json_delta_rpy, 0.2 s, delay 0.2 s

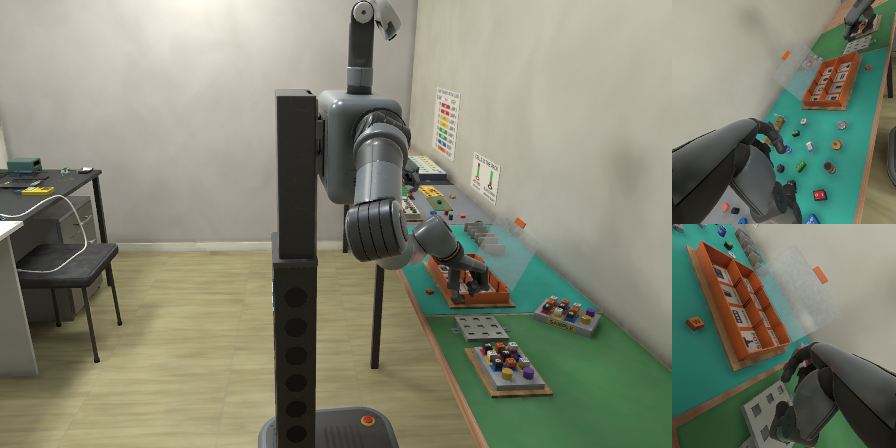R 306 -202 64, 14 -18 -98, 91 41 5, 14, tips 17 25 107, 26 68 109, 6 44 75, -13 40 66. L 301 398 171, 1 0 -100, -79 61 -1, 27, tips 17 -17 107, 27 -76 109, 6 -44 75, -13 -40 67. Base. Camera -184 -1232 644, 14 93 -34, 99 -14 2

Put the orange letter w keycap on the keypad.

{"right": {"position": {"x": -9.1, "y": 28.1, "z": -0.8}, "rotation": {"roll": -0.8, "pitch": -1.0, "yaw": 13.5}}}
